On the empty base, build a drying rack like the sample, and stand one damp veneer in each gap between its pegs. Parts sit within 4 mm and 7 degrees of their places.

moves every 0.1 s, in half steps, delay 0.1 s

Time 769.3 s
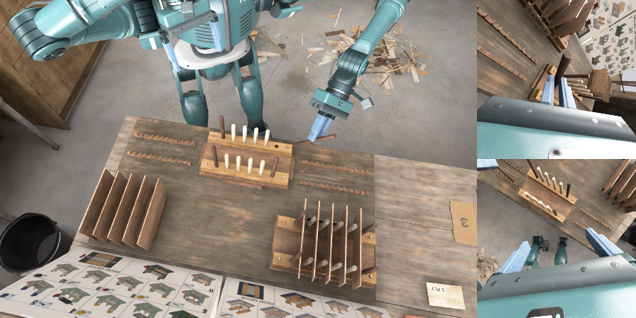C564 R476644389519593468417498444110e400614375 L550683353461564434419442492011e612640453

L466490515471546465500e500492502
L466492515471546465500
L464492515469546467500
L460494517469544469500
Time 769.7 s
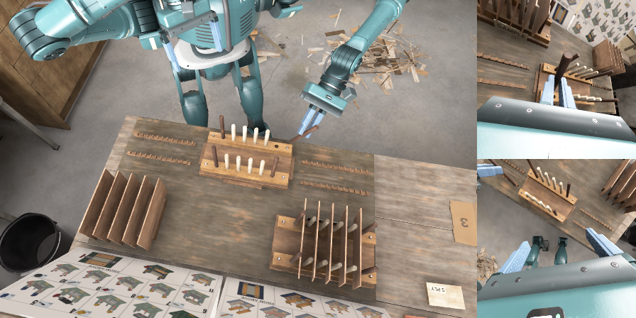C564 R476644389519593468417498444110e400614376 L543681357454561436411467532011e612639453

L455500521469542469500
L447518525475532475500
L447536525484520484500
L466544517492510494500
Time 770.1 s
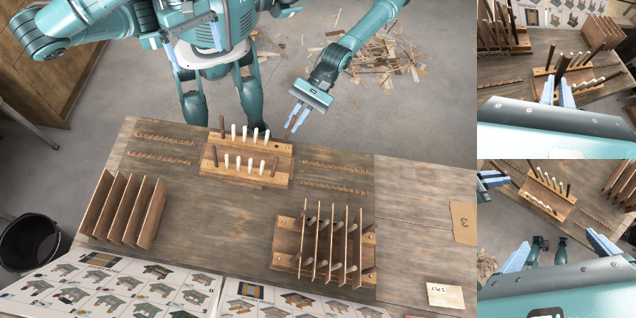C564 R476644389519593468417498444110e400614376 L533682361448558437421496561011e612640451

L488540508498504498500
L500526502
L500510498
L500502498
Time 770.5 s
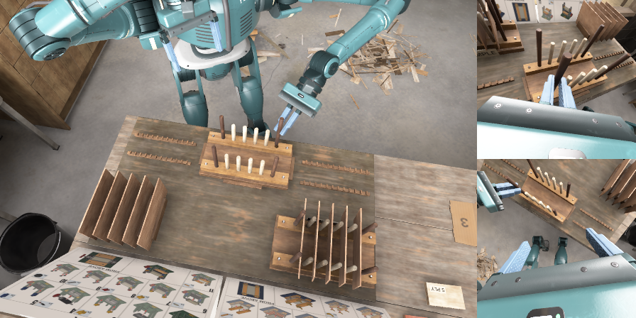C564 R476644389519593468418497444110e400614376 L529689363447557438424500565011e612644449

hold
hold
hold
L504508500
L506514500502500500500
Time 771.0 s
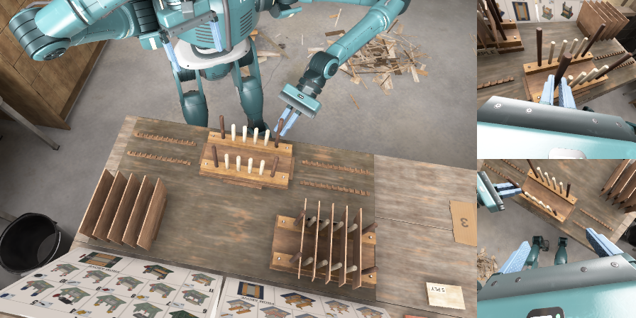C564 R476644389519593468418498444110e400614376 L529690363447558438424500565011e612644448

L504516500
L500516502
L500520502
L500522500e500504496
